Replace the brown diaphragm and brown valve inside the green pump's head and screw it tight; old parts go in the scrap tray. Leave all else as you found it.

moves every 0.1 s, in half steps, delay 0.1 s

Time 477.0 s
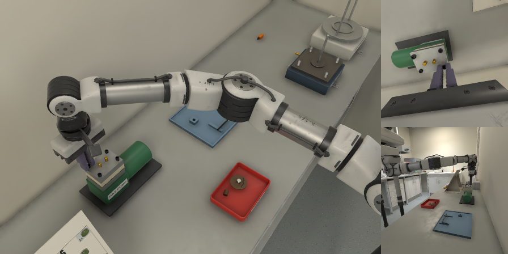C548 R439680380500600499431500427009e528633393

R499500498503630500500
R499500498503630500500e500500500
R499500498501628502500
R499500498500628500500e503494500
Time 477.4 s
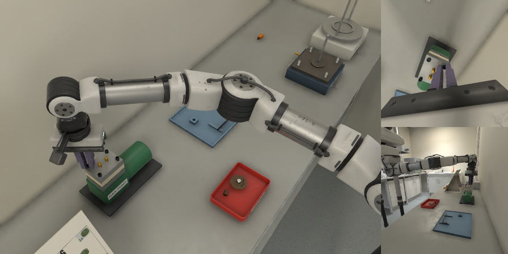C548 R440680380500600500400500508009e528632393

R497500497500628500500
R497500497500630500500
R497500497501630502500e501496502
R497500500501628502500
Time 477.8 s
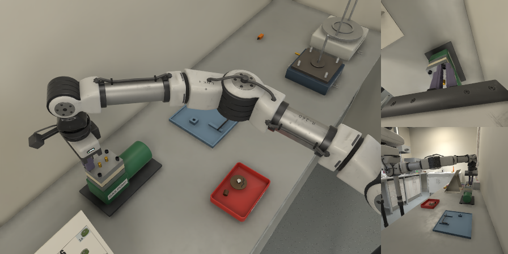C548 R440680380500600500444500583009e528632393

R497500500503628500500e500492497
R497500500500630500500
R497500500501630502500e497496500
R497500500501630502500
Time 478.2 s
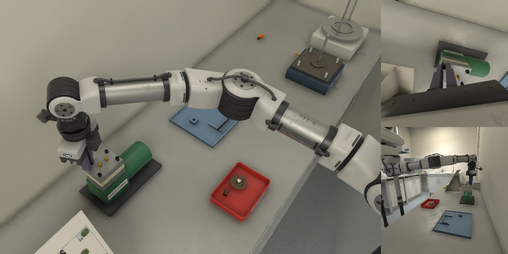C548 R440680380500600500529500596009e528631393

R497500500503628500500e497494497
R497500500503628500500
R497500500503630500500e500492497
R497500500501630502500
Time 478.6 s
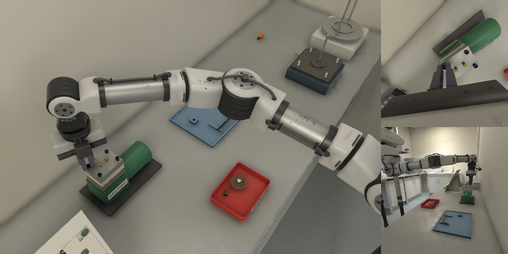C548 R440680379500600500593500537009e528630393

R498500501501630502500e501492502
R498500501501628502500
R498500501501628502500e501492502
R498500501502620499500
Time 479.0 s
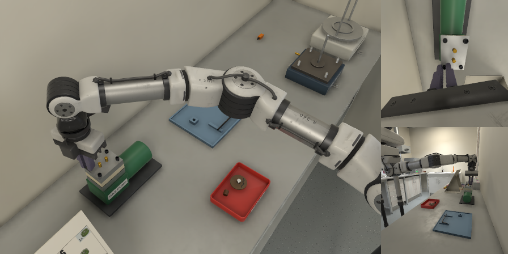C548 R440681379500600500587500450009e529629393

R500500500502580499500
R500500500500534500500
hold
hold
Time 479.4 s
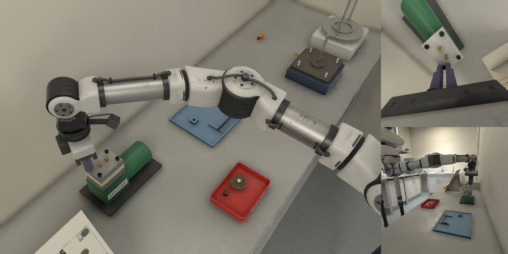C548 R439681380500600500546499411009e529629393

R500500500500500500510
R500500500500500500506
hold
hold
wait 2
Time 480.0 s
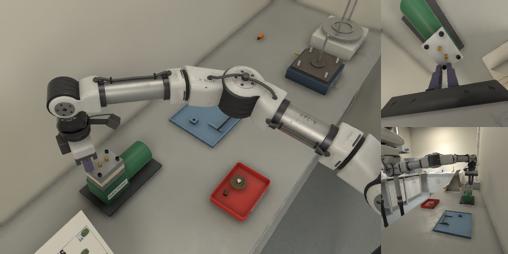C548 R440681380500600499546499411015e529629393

R500500500500492500500
R500500500500450500500e499496498
R500500500500404500500
R499500498498378501500
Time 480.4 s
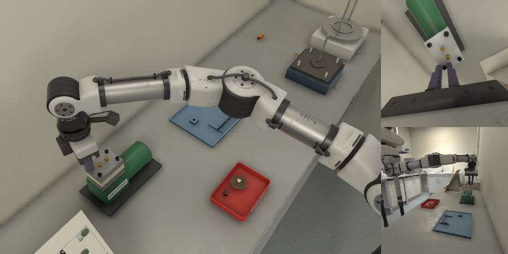C548 R439681380500600500564500423015e529629393

R499500498498372501500e501504502
R498500501498370501500
R500498500500370500500
R500500500500372500500e500502500
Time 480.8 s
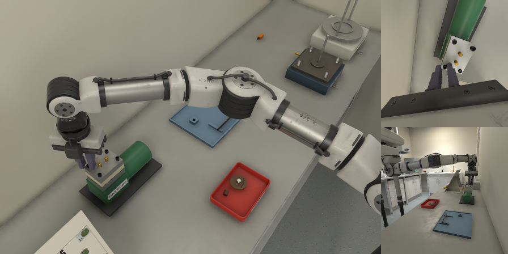C548 R439680380500600500600500501015e529629393

R500500500500372500500
R501500502497370500500
R500502500497370500500e500504500
R500502500500370500500
